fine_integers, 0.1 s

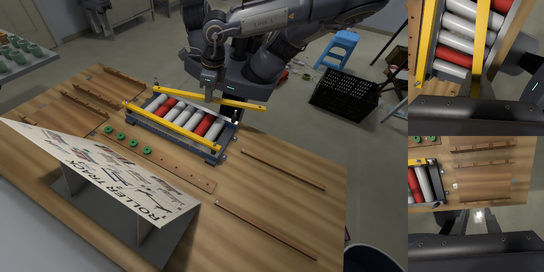R 423 -382 1060, 0 0 -100, 3 -100 0, 34. L 408 60 951, -1 0 -100, -95 -31 0, 17. Camera 878 279 1372, -57 -27 -77, -50 86 7
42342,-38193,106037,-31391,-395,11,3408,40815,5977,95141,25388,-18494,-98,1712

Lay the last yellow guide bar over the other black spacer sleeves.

42338,-38191,106049,-31388,-395,9,3408,38851,1146,95207,23929,-20356,-28,12
